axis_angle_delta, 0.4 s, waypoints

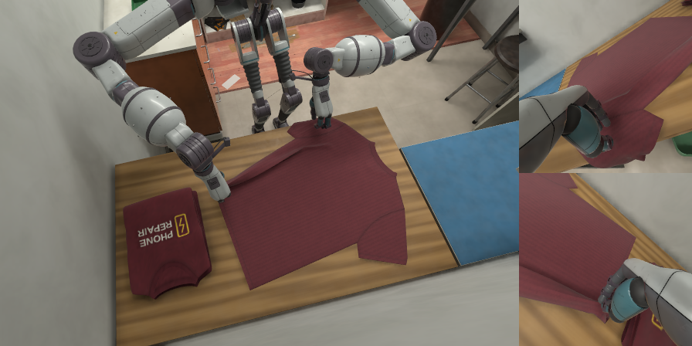R 642 -472 875, -36 0 -93, 93 1 -36, 0, tips 21 58 149, 32 66 153, 6 66 153. L 509 -5 851, -8 0 -100, -100 0 8, 19, tips 21 -38 153, 30 -78 154, 5 -78 154. Base. Camera 1040 -431 1801, -39 11 -92, 38 92 -5

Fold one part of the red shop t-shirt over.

right position: 0.0 0.0 0.0; rotation: 0.25 -0.27 -0.93 0.1; thumb: 0.5 2.5 -1.3; index: -0.3 -1.9 -0.9; middle: 0.1 -0.8 -0.5
left position: -0.6 0.0 -2.9; rotation: -0.07 -1.00 0.02 3.8; gripper: 2.0; thumb: 0.0 0.1 0.0; index: 0.0 0.0 0.0; middle: 0.0 0.0 0.0
base: 0.0 0.0 0.0
